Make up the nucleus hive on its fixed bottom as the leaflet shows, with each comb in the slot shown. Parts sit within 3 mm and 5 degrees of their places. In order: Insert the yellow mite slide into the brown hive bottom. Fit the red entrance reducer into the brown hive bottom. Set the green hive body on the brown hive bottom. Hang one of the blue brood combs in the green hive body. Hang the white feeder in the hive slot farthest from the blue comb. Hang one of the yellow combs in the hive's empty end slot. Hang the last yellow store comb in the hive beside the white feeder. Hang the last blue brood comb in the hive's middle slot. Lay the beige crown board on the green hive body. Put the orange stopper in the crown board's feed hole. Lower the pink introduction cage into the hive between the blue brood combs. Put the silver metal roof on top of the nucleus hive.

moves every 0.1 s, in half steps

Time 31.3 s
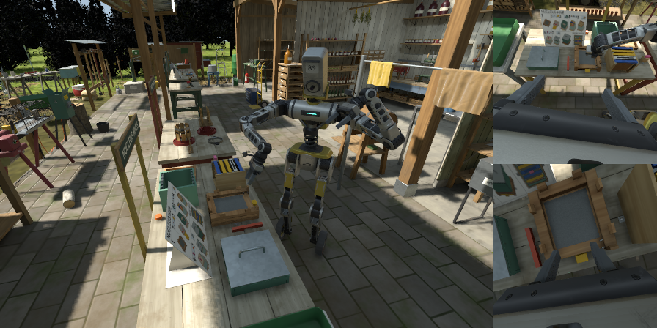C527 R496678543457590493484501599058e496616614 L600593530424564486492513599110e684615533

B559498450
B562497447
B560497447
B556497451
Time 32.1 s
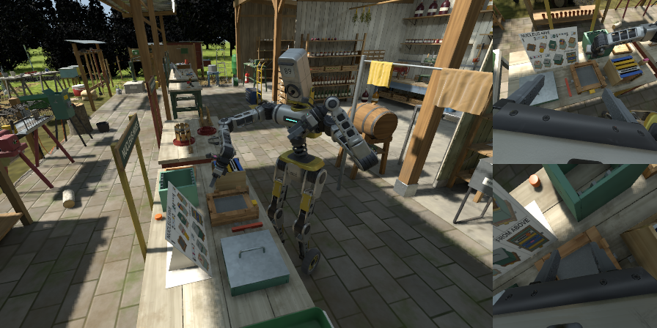C527 R447679541457590504511500599058e467616610 L543593502423564506518512598110e626615483

R503496501 L506498503
hold
hold
hold
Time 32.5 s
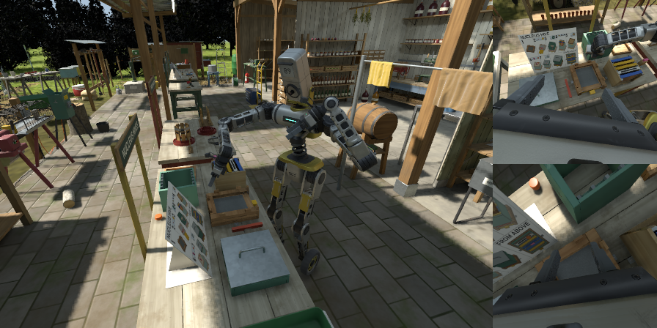C527 R447678542456590504511501599058e466616610 L543593502423564507519513597110e626615482

hold
hold
L500502500500498500460
L493518500502492496460
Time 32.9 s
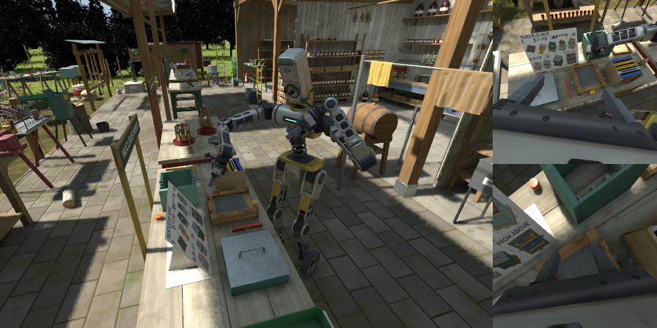C527 R447678542456590504511501599058e466616610 L543593502423564506518513598108e626615482

L485540497505486493460
L475568496506482490470
L469588495506482490500
L467598496504486491500
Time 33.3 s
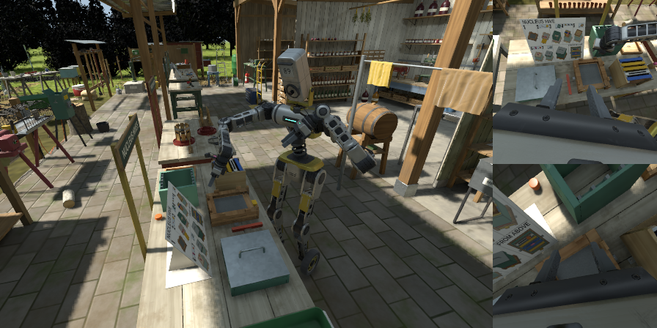C527 R447678542456590504511501599058e466616610 L538607501428569500507508599047e626620483

L467600496503488494500
L467600496504490495500
L468598498502490496500
L468598498501490495500
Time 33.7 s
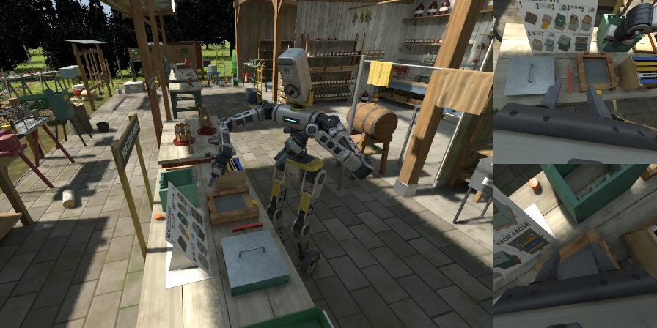C527 R447678542456590504511501599058e466616610 L531629500431572496499505600047e627629486

L468600498501492495500
L467600496502492496500
L467600496502492496500
L468600498501492495500
